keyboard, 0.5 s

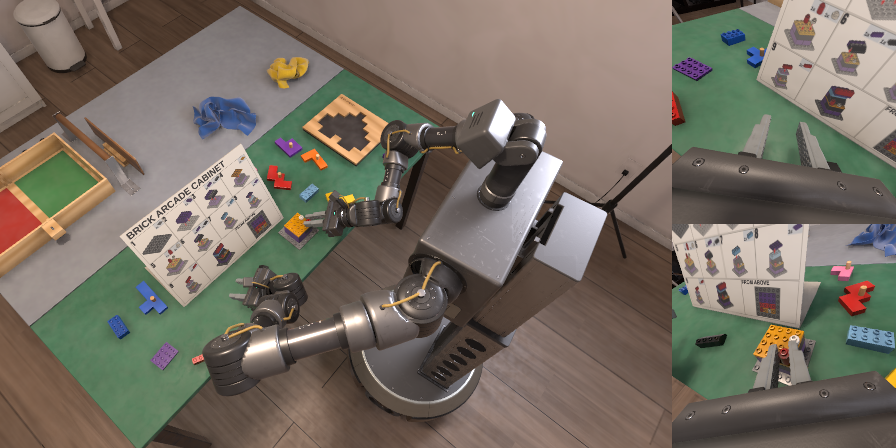R -50 1224 703, -86 49 15, 18 1 98, 15. L -249 1214 467, -78 57 24, 29 0 96, 37. Base. Camera 1297, 2 87 49, 100 -3 0

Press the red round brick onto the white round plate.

R> r3 z10
